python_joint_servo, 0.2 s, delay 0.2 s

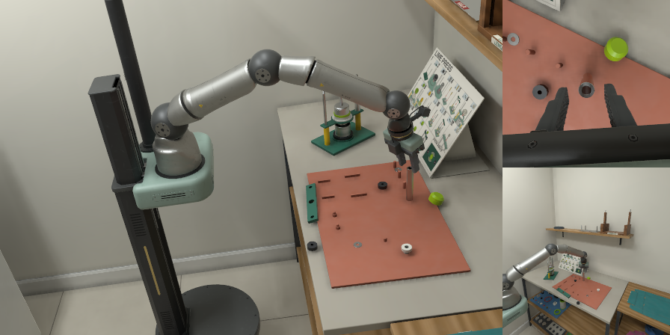R joints 21 56 4 59 8 56 -52, 731 -196 137, 22 12 -97, 48 -88 0, 42. Torso joints 590. Base. Camera 310 -1575 1086, -2 84 -54, 99 -6 -13
arm.servo_j([0.368, 0.981, 0.073, 1.022, 0.145, 0.976, -0.905])
arm.gripper.move(0.042)
torso.move(0.590)
base.move(0.000, 0.000, 0.000)

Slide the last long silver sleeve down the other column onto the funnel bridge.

arm.servo_j([0.365, 1.044, 0.078, 1.020, 0.145, 0.912, -0.912])
